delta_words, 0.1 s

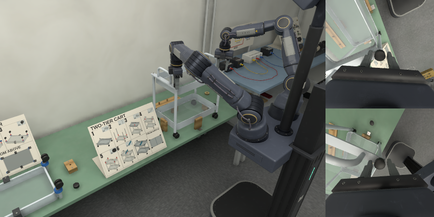R 385 696 1546, 0 100 0, 93 0 -37, 43. L 74 696 1311, 0 100 -1, 14 -1 -99, 43. Base. Camera 1791, 0 55 84, 100 1 0

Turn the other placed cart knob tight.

R right 0 ccw 26 L right 1 ccw 25 B500500500
